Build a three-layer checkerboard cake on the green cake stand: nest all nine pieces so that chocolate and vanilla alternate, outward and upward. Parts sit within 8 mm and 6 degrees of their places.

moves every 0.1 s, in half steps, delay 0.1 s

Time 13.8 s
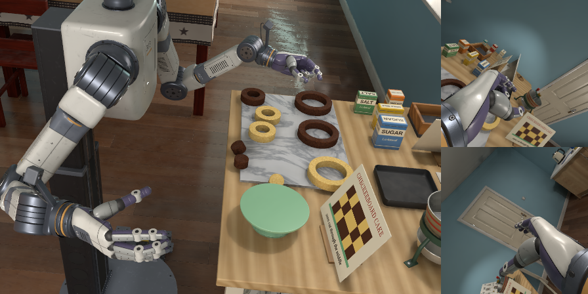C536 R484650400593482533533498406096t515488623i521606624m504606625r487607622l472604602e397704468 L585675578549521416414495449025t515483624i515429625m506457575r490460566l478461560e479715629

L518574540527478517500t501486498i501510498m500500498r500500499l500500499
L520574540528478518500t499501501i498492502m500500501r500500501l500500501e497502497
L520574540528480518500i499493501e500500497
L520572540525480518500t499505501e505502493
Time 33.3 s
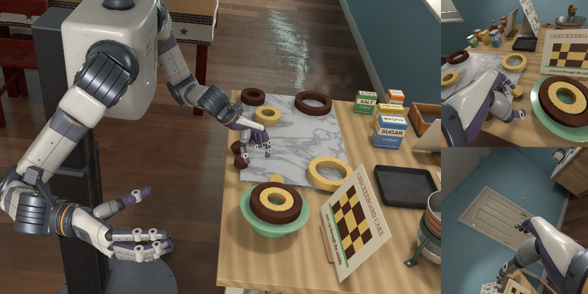C536 R484650400593482533533498406096t515488623i521606624m504606625r487607622l472604602e397704468 L546724544526587458415500448037t515489624i515419625m506457574r490460566l479461559e487715621

L461540600503488503500t500501500e437482594
L461540600504488502500e437472594
L461540597503488500500l501500500e439464589
L465538589501488502500m500500499e444458583
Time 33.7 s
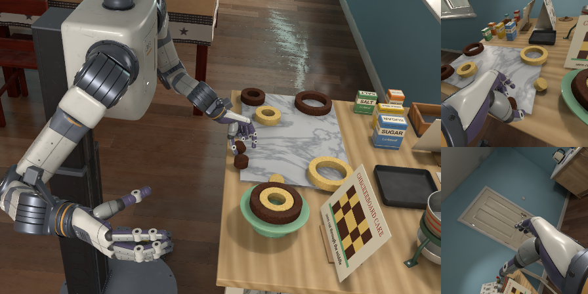C536 R484650400593482533533498406096t515488623i521606624m504606625r487607622l472604602e397704468 L538732564528588462419500441039t515490624i515417625m506457575r490460566l478461560e474711640

L472532570501492502500
L484522547501494502500
L491512523
L496506511
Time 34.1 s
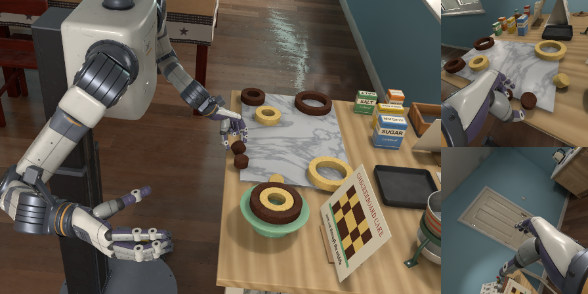C536 R484649400593482533533498406096t515488623i521606624m504606625r487607622l472604602e397704468 L533738577529589464422500437039t515490624i515417625m506457574r490460567l479461560e465704653

hold
hold
hold
L508504491501500502500
L517508480504500502500
